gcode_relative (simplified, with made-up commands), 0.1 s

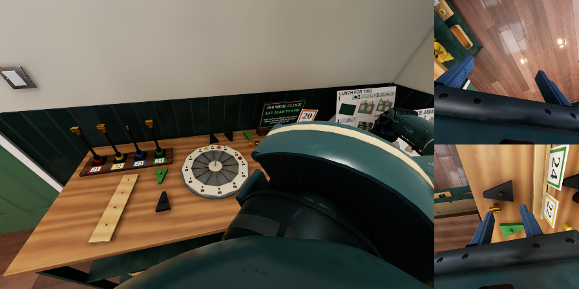R -130 -744 125, 1 -1 -100, 80 -60 1, 46. L 291 439 286, 0 0 -100, -12 99 0, 110. Base. Head -53 40. Camera 80 -68 571, 46 -61 -64, -80 -60 0

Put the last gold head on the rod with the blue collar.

T1 G91 G1 X-14.6 Y0.1 Z-14.3 A0.0 B0.0 C-1.3 S45.5
